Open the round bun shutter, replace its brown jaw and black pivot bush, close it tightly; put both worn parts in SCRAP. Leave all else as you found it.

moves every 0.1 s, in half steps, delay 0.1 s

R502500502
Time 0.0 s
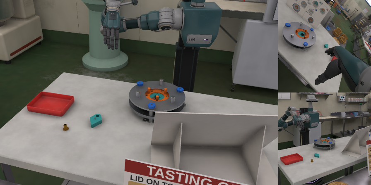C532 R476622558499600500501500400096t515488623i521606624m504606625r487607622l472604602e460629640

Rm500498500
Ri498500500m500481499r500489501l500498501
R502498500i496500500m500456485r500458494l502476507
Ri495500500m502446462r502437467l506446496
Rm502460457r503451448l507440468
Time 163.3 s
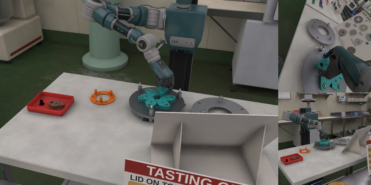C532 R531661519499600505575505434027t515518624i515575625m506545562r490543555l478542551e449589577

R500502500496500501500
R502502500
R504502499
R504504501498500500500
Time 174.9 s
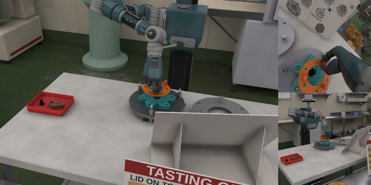C532 R522650496504598518490518402004t516536624i524555626m507556625r490542556l478542551e461579566

R504520501
hold
hold
hold
R502506502498498500500
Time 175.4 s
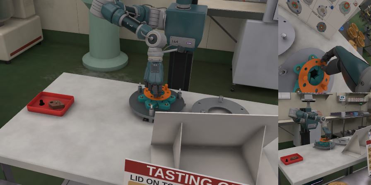C532 R522653496504598518490518402004t516536624i524555626m507556625r490542556l478542551e462582565

R503514504496496499500
R503518504
R501514504
R502512502
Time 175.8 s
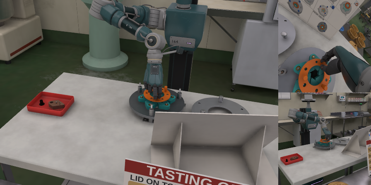C532 R522656496504599516492516402004t516536624i524555626m507556625r490542556l478542551e461583565

R504510501
R504510501
R502508502498500500500
hold
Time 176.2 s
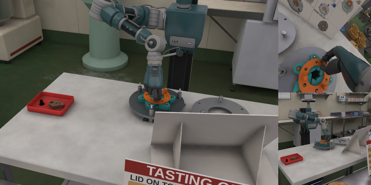C532 R522659496504599516492516402004t516536624i524555626m507556625r490542556l478542551e461585564

hold
R502500502
hold
hold
R502502502
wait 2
R504500501500496502500
R506500501500492502500
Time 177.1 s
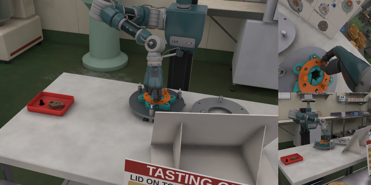C532 R522659496504599515492515401004t516536624i524554626m507556625r490542556l478542551e460585564

R509500503500488502500e502496500
R507500503500488500500
hold
hold
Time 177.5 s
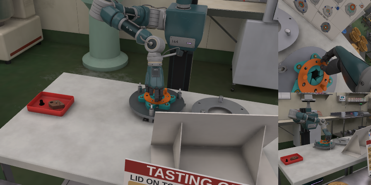C532 R523659496502599515499515401004t516536624i524554626m507556625r490542556l478542551e461584564

R502502502500504502500
R500502502500508502500
hold
hold
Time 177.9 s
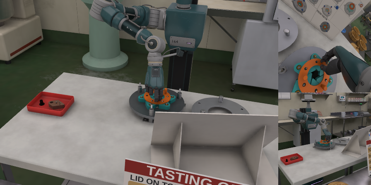C532 R523659496502599515497515401004t516536624i524554626m507556625r490542556l478542551e461584564

Rt501509497i499496498m499496498
R500500502t500503499i500499499m500499499
Rt500499500i500501500m500501500
R502498502t500499500i500501500m500501500
R502488502t500498500i500502500m500502500
R502476502t500498500i500502500m500503500
R502464500t500494500i499507500m500506500r500499501l500499501
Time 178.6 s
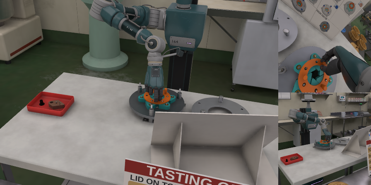C532 R523658496502599516496516401008t515533624i524556626m506558625r490542556l478542551e461584564

R502460500t500491500i499512500m500510500r500497503
R502472502t500494500i500510500r500499506l501498505
Rr500499505l500499503
Rl501499506
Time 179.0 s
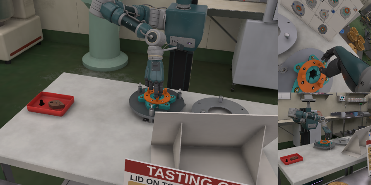C532 R522652496503599515496515401026t515526624i523567626m506567625r490540559l478541553e461581566

Rr500500502
R504498501r500500502
R504492501r500500502
R502482500r500500502l500499501
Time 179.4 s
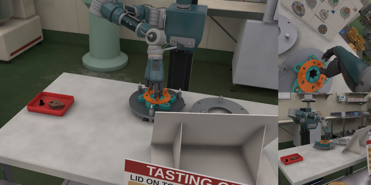C532 R523651496502599515496515401028t515525624i524569626m506569625r490540564l479540558e461581566

R502478500
R502478502
R502486502e501490504
hold
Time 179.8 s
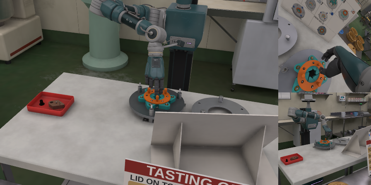C532 R523648496502599515496515401028t515525624i524569626m506569625r490540565l479539560e461580566

hold
hold
B500504500
B500515501
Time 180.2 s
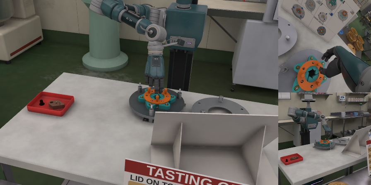C532 R522647496502599515496515401028t515525624i524569626m506569625r490540565l479539560e461579567

B500531501
R510498500 B500546501
B501556501
B501559502
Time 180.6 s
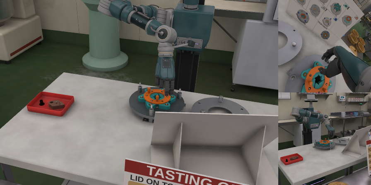C532 R536647492502599515496515401028t515525624i524569626m506569625r490540565l479539560e472579563

B500556502
B500547501
B500534500
B500517500
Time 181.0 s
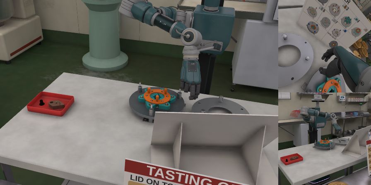C532 R558647486502599515497515401028t515525624i524569626m506569625r490540565l479539560e494579556

hold
hold
hold
hold
